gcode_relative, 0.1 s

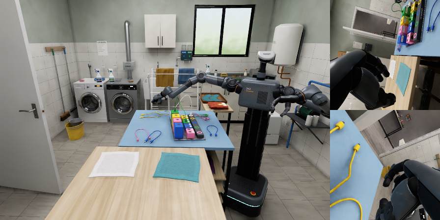R 298 -926 98, -30 -30 -90, 50 -86 12, 14, tips 17 26 107, 26 67 109, 6 44 75, -13 40 67. L 535 203 321, 63 -20 -75, -1 97 -26, 37, tips 17 -20 124, 26 -73 125, 6 -73 125, -15 -73 121. Base. Camera 1829 290 736, -76 -55 -34, -59 81 0

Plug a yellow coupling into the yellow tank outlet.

T1 G91 G1 X-0.4 Y-0.9 Z-1.9 A0.0 B0.0 C0.0 S13.8
T2 G91 G1 X0.0 Y0.0 Z0.0 A0.0 B0.0 C0.0 S36.4
